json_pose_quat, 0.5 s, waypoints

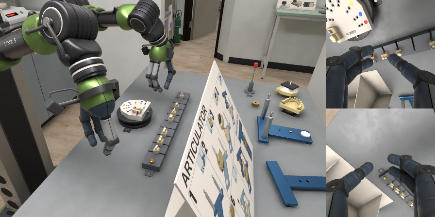R 549 -294 164, -1 0 -100, -82 57 1, 23, tips 0 -21 146, 12 20 147, -12 20 146. L 567 79 114, 8 -19 -98, 48 87 -13, 23, tips 0 21 145, 12 -20 147, -12 -19 146. Base. Camera 773 -628 500, -23 81 -54, 96 28 2
{"right": {"position": [0.549, -0.294, 0.164], "rotation": [0.002, 0.463, -0.886, -0.003], "gripper": 0.023, "thumb": [0.000, -0.021, 0.146], "index": [0.012, 0.020, 0.147], "middle": [-0.012, 0.020, 0.146]}, "left": {"position": [0.567, 0.079, 0.114], "rotation": [0.065, 0.246, 0.964, -0.083], "gripper": 0.023, "thumb": [0.000, 0.021, 0.145], "index": [0.012, -0.020, 0.147], "middle": [-0.012, -0.019, 0.146]}, "base": [0.000, 0.000, 0.000]}

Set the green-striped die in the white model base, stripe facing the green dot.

{"left": {"position": [0.604, 0.146, 0.106], "rotation": [0.024, 0.540, 0.840, -0.042], "thumb": [0.000, 0.021, 0.146]}}
